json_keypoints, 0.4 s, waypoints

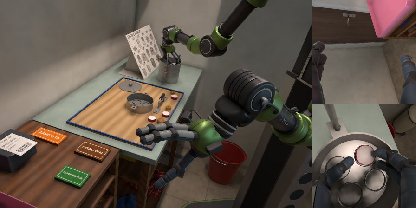R 201 -798 126, -52 -14 -85, -62 74 26, 36, tips 0 -26 145, 12 27 147, -12 28 147. L 565 316 324, 92 19 -34, -33 -6 -94, 126, tips 0 75 145, 12 -74 147, -12 -74 147. Base. Camera 672 670 663, -22 -84 -49, -97 19 12
{"right": {"points": [263.3, -781.0, 227.0, 218.9, -818.5, 118.2, 183.8, -776.6, 132.8], "thumb": [0.0, -26.2, 145.4], "index": [11.5, 26.8, 146.8], "middle": [-11.5, 28.0, 146.5]}, "left": {"points": [454.4, 293.9, 364.8, 541.0, 311.6, 255.6, 589.3, 320.8, 393.2], "thumb": [0.0, 75.2, 145.4], "index": [11.5, -74.1, 146.5], "middle": [-11.5, -74.1, 146.5]}, "base": [0.0, 0.0, 0.000]}

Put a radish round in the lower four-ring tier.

{"right": {"points": [263.1, -779.4, 241.3, 222.5, -820.8, 131.1, 180.8, -771.6, 148.1], "thumb": [0.0, -34.1, 145.2], "index": [11.5, 31.0, 146.8], "middle": [-11.5, 30.4, 146.5]}, "base": [-0.1, -0.1, 0.000]}
